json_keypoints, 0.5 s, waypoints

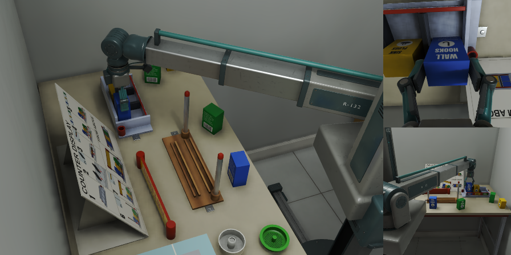R 416 789 958, 0 0 -100, -98 -20 0, 65. Base. Camera -703 764 1963, 69 -13 -71, -15 -99 4
{"arm": {"points": [416.4, 789.0, 1078.3, 457.7, 797.0, 958.1, 374.2, 780.1, 958.5]}, "base": [0.0, 0.0, 0.000]}

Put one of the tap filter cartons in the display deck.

{"arm": {"points": [417.1, 788.3, 1112.6, 462.9, 797.0, 992.4, 370.4, 779.0, 992.8]}, "base": [-0.1, 0.0, 0.000]}
